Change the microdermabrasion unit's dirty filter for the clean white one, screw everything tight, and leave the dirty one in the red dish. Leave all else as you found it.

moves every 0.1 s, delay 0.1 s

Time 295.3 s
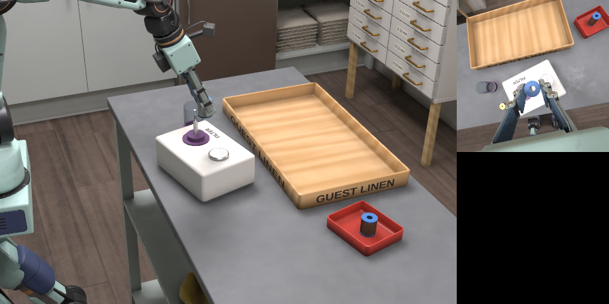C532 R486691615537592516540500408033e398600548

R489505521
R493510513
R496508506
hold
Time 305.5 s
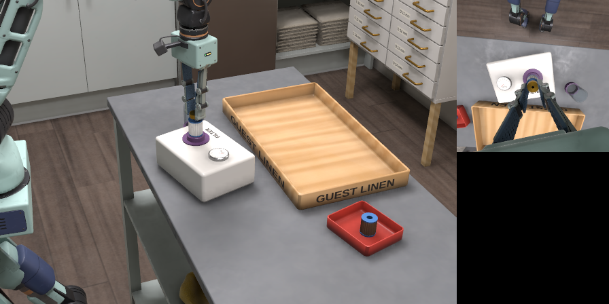C532 R482700624500600500451500587025e412601580

R501503500499557500500
R500503500499556500500
R500503499499556500500
R500503499499555500500e499500504
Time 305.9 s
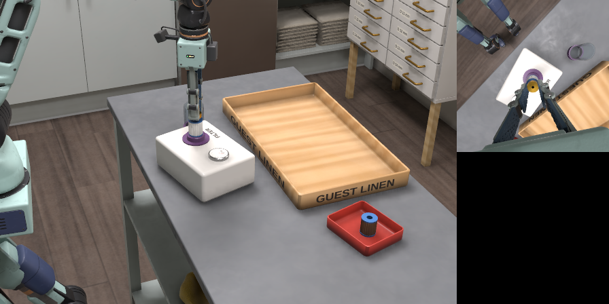C532 R482700624500600501524499597025e411601582

R500503499499555500500
R500503499499556500500
R500502499499556500500
R500502499499556501500
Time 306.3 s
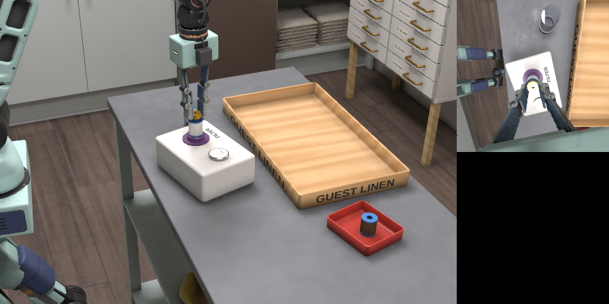C532 R482700624501600501588499548025e409601584

R500502499499556501500
R500502499499557501500
R500502500499553500500
R499502500499541500500
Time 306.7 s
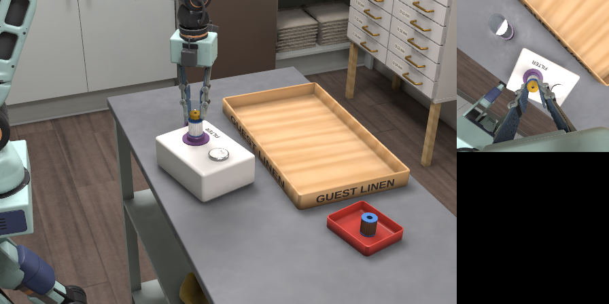C532 R482701624501600501594500467025e408600587

R499502500499527501500
R499502500499522501500
R499502500499520500500
R499503500499519500500
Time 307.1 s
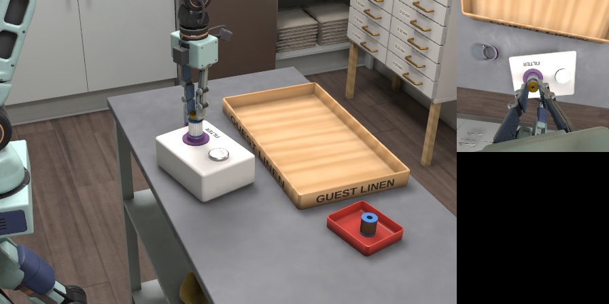C532 R482701624500600500568500427025e407600589

R499502500500517501500e497501510
R499502500500510501500
R499502500499503500500
hold
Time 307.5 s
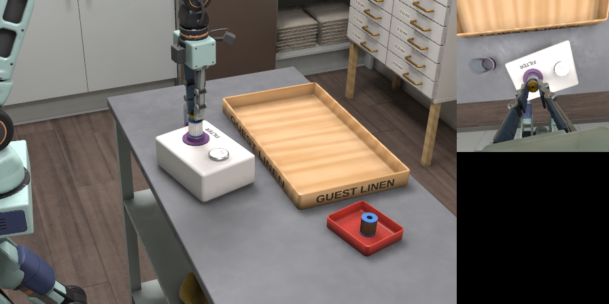C532 R482701624500600501550500413025e406600592

hold
R499502500500500501513
hold
R500502500499500500500
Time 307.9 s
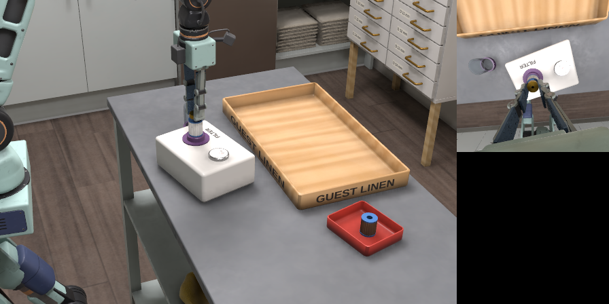C532 R482701624500600501550501413030e406601592

hold
R500499500500491500500
R500499500501470500500
R500500500501453500500
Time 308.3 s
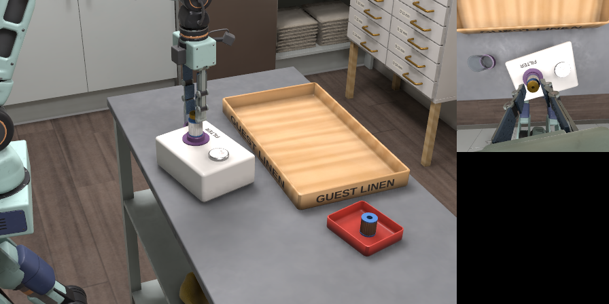C532 R482701624500600500560500420038e407601592

R500500500500446500500
R500500500500444500500
R500500500500445500500
R500500500501445501500
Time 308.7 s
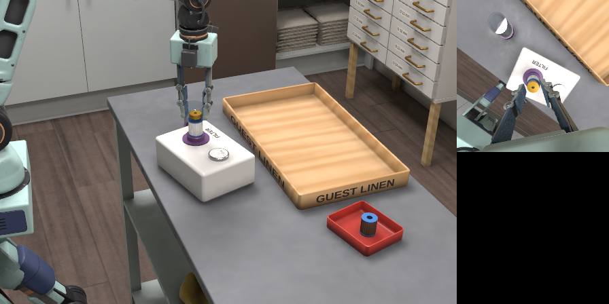C532 R482701624500600500599500488038e407601590

R500500500501445501500
R501500500500445500500
R500500500500445500500
R500500500501446500500
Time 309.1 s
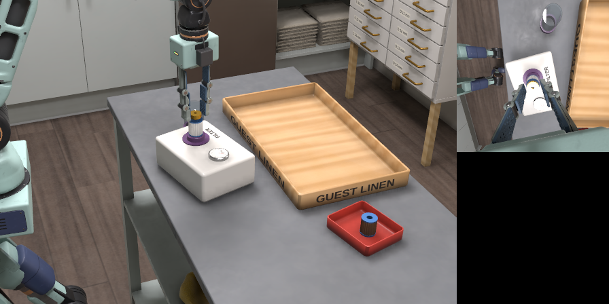C532 R482701624500600500568500573038e409601587

R500500500501445501500
R500500500500445501500
R500500500500444500500
R500500499501445500500
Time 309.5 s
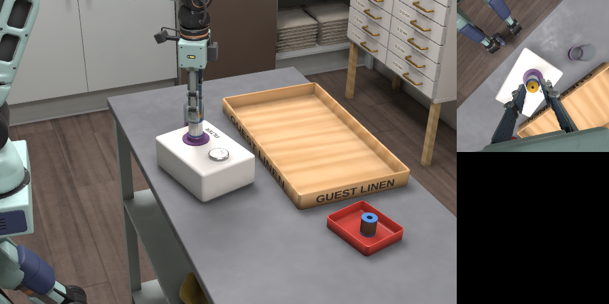C532 R482701624500600500501500600038e410601585

R500500499501446500500
R500500500500446500500
R500500501500446500500
R500500500500445501500
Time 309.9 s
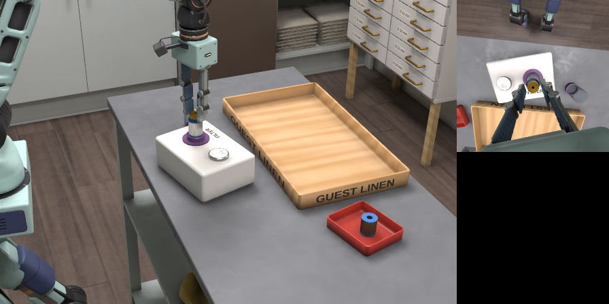C532 R482701624500600500427500568038e411601582

R500500499500445501500
R500500500501446500500e505501490
R500500500501445500500
R500500500501445500500
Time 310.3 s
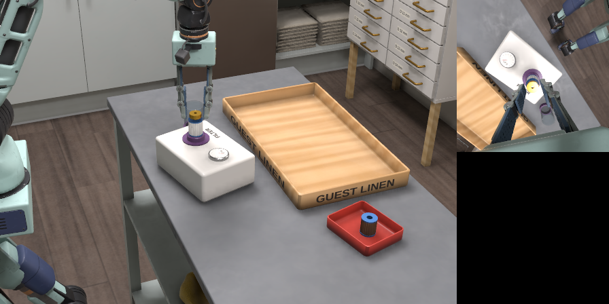C532 R482701623500600500402500481038e413602578

R500500501500445500500
R500500500500445500500
R500500500501444500500
R500500499501446500500
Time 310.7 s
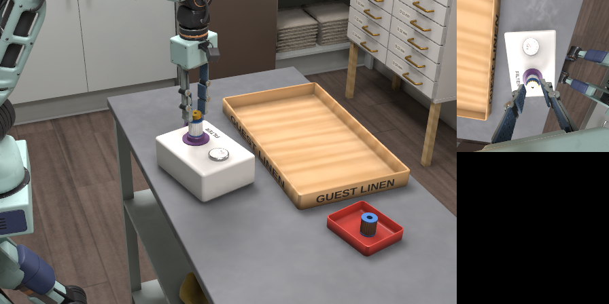C532 R482701624500600500440500420038e415602575

R500500500500445500500
R500500500500445500500
R500500500500445501500e510507485
R500500500500454501500
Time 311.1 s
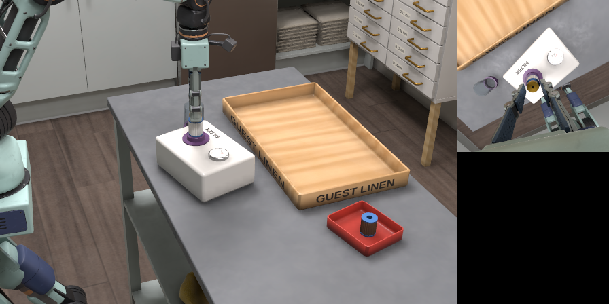C532 R482701624500600500519500402038e417604571

R501500500501475500500
R500500500501493500500
hold
hold
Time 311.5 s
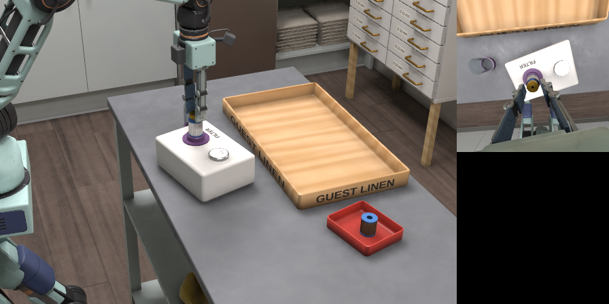C532 R482701624500600500550500414038e420606567

R500500500500500500462
hold
hold
hold
hold
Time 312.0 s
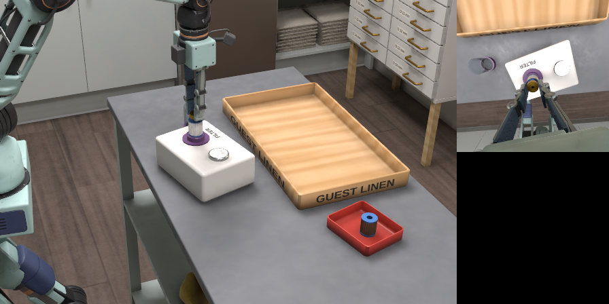C532 R482701624500600500550500414025e420606567

hold
R500500500499509500500
R500500500499530500500
R500500500499548500500
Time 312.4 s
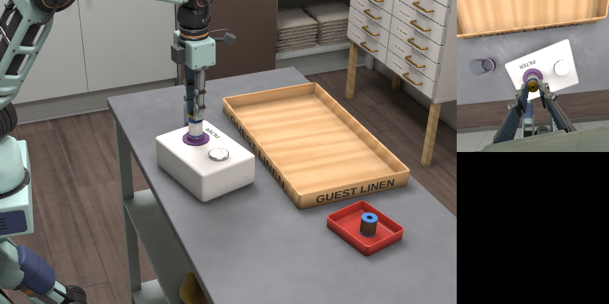C532 R482701624500600500546500411025e420605568

R500500500499554500500
R500500500499555500500
R500500500499555500500
R500500500499555500500
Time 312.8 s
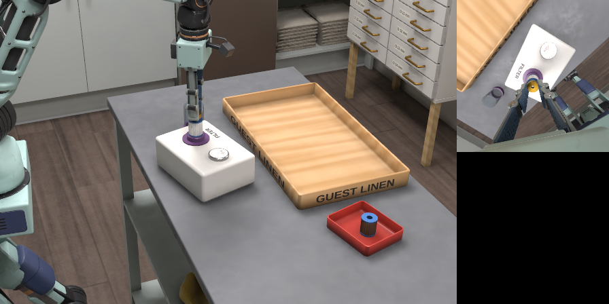C532 R482701624500600501470501405025e416603573

R500500500498555500500
R500500500498555500500
R500500500499556500500
R500500500499556500500
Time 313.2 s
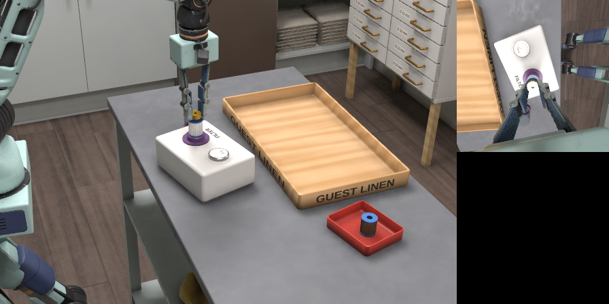C532 R482701624500600500409501458025e413602577

R500500500499554500500
R500500500499554500500
R500500500499554500500
R500500500499555500500
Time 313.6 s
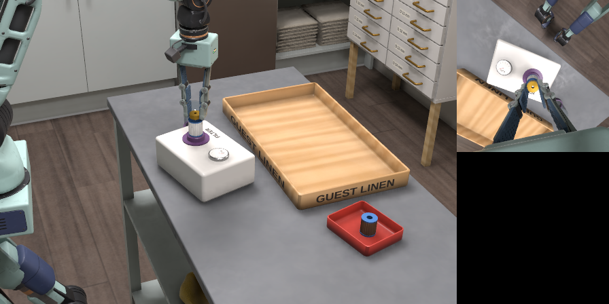C532 R482701624500600500408500540025e412601581

R500500500500556500500
R500500500500556500500
R500500500499555500500
R500500500499555500500
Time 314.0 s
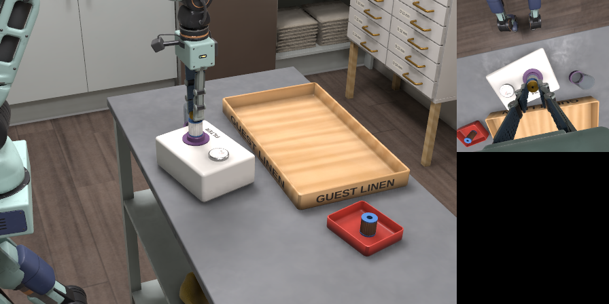C532 R482701624500600500468500595025e410601584

R500500500499555500500
R500500500499555500500
R500500500499555500500
R500500500499555500500e499500503
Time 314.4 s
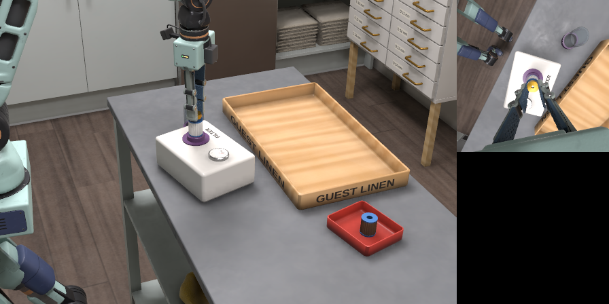C532 R482701624500600501558499581025e408600587

R500500500499555500500
R500500500499555500500
R500500500499555500500
R500500500499555500500
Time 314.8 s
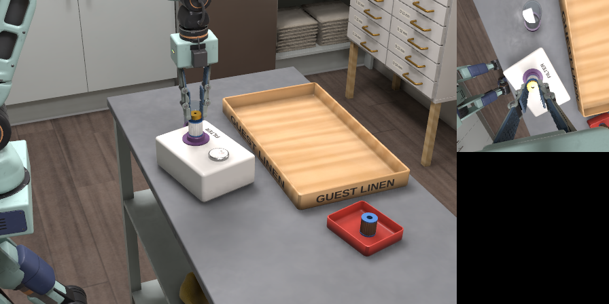C532 R482701624501600501599499511025e407600589

R500500500499555500500
R500500500499555500500
R500500500499555500500
R500500500499547500500
